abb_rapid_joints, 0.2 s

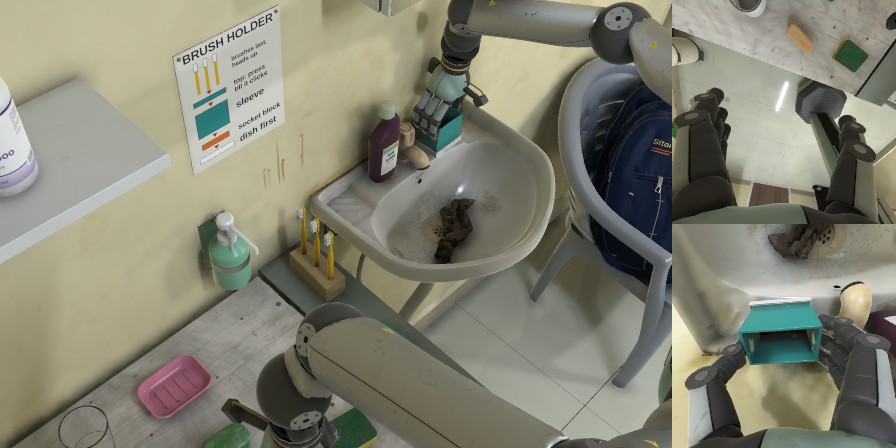R joints 97 32 -127 41 -66 27 28, 693 -450 167, 9 -1 -100, 23 97 1, 75, tips 0 -49 145, 23 44 147, 0 44 147, -23 43 147. L joints -18 133 9 109 -62 33 -142, 460 446 338, 0 0 -100, 0 -100 0, 126, tips 0 76 145, 23 -74 147, 0 -74 147, -23 -74 147. Torso joints 859. Base. Camera 233 755 1259, 34 -57 -75, -85 -53 1
T_ROB_R: MoveAbsJ [97.0,31.9,-127.1,40.9,-65.7,26.9,27.8], vmax, fine, tool0;
T_ROB_R: g_MoveTo 75.2;
T_ROB_R: Set_thumb [0.0,-48.8,144.9];
T_ROB_R: Set_index [23.0,44.0,146.7];
T_ROB_R: Set_middle [0.0,44.1,146.7];
T_ROB_R: Set_ring [-23.0,43.2,146.7];
T_ROB_L: MoveAbsJ [-18.1,132.6,9.2,109.0,-61.8,33.0,-141.9], vmax, fine, tool0;
T_ROB_L: g_MoveTo 126.1;
T_ROB_L: Set_thumb [0.0,75.7,144.9];
T_ROB_L: Set_index [23.0,-74.1,146.5];
T_ROB_L: Set_middle [0.0,-74.1,146.5];
T_ROB_L: Set_ring [-23.0,-74.1,146.5];
Set_torso [859.2];
Set_base [0.0,0.0,0.0];

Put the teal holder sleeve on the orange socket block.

T_ROB_R: MoveAbsJ [96.1,30.7,-127.8,38.8,-65.9,28.0,27.7], vmax, fine, tool0;
T_ROB_R: g_MoveTo 60.1;
T_ROB_R: Set_thumb [0.0,-34.3,144.0];
T_ROB_R: Set_index [23.0,35.0,146.4];
T_ROB_R: Set_middle [0.0,37.4,146.3];
T_ROB_R: Set_ring [-23.0,35.5,146.1];
T_ROB_L: MoveAbsJ [-17.9,132.6,9.2,109.2,-61.9,33.0,-141.8], vmax, fine, tool0;
Set_base [0.1,0.1,0.0];
